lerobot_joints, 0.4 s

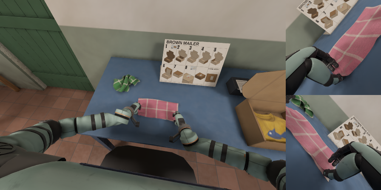R joints 21 41 -75 98 -25 -60 117, 393 -138 21, 42 9 -90, 89 18 43, 18, tips 13 24 105, 18 54 105, 3 55 105. L joints 24 34 -65 96 5 -55 86, 413 96 20, 17 -9 -98, -95 25 -19, 18, tips 13 -24 105, 18 -55 106, 3 -55 105. Torso joints 383. Base. Head 9 54. Camera 72 11 704, 56 9 -82, 15 -99 0
{"right_j1.pos": 21.4, "right_j2.pos": 41.1, "right_j3.pos": -74.7, "right_j4.pos": 98.3, "right_j5.pos": -24.9, "right_j6.pos": -59.8, "right_j7.pos": 116.8, "right_grip.pos": 23, "right_thumb_x.pos": 12.7, "right_thumb_y.pos": 23.7, "right_thumb_z.pos": 104.6, "right_index_x.pos": 17.7, "right_index_y.pos": 54.2, "right_index_z.pos": 105.1, "right_middle_x.pos": 3.3, "right_middle_y.pos": 55.0, "right_middle_z.pos": 105.3, "left_j1.pos": 24.0, "left_j2.pos": 34.5, "left_j3.pos": -64.8, "left_j4.pos": 95.7, "left_j5.pos": 4.7, "left_j6.pos": -54.7, "left_j7.pos": 86.4, "left_grip.pos": 23, "left_thumb_x.pos": 12.9, "left_thumb_y.pos": -23.7, "left_thumb_z.pos": 104.7, "left_index_x.pos": 17.9, "left_index_y.pos": -54.6, "left_index_z.pos": 105.7, "left_middle_x.pos": 3.2, "left_middle_y.pos": -54.8, "left_middle_z.pos": 105.2, "t1.pos": 383.5, "forward.pos": 0.0, "left.pos": 0.0, "turn_left.pos": 0.0, "pan.pos": 8.6, "tilt.pos": 54.3}

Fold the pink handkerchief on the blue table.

{"right_j1.pos": 19.3, "right_j2.pos": 42.0, "right_j3.pos": -74.6, "right_j4.pos": 100.8, "right_j5.pos": -26.0, "right_j6.pos": -61.0, "right_j7.pos": 116.7, "right_grip.pos": 23, "right_thumb_x.pos": 12.7, "right_thumb_y.pos": 23.6, "right_thumb_z.pos": 104.6, "right_index_x.pos": 17.7, "right_index_y.pos": 54.2, "right_index_z.pos": 105.0, "right_middle_x.pos": 3.3, "right_middle_y.pos": 55.1, "right_middle_z.pos": 105.2, "left_j1.pos": 20.3, "left_j2.pos": 35.2, "left_j3.pos": -64.4, "left_j4.pos": 100.1, "left_j5.pos": 2.8, "left_j6.pos": -57.4, "left_j7.pos": 87.0, "left_grip.pos": 23, "left_thumb_x.pos": 12.8, "left_thumb_y.pos": -23.8, "left_thumb_z.pos": 104.6, "left_index_x.pos": 17.9, "left_index_y.pos": -54.6, "left_index_z.pos": 105.7, "left_middle_x.pos": 3.2, "left_middle_y.pos": -55.7, "left_middle_z.pos": 104.7, "t1.pos": 383.5, "forward.pos": 0.0, "left.pos": 0.0, "turn_left.pos": 0.0, "pan.pos": 8.5, "tilt.pos": 54.3}
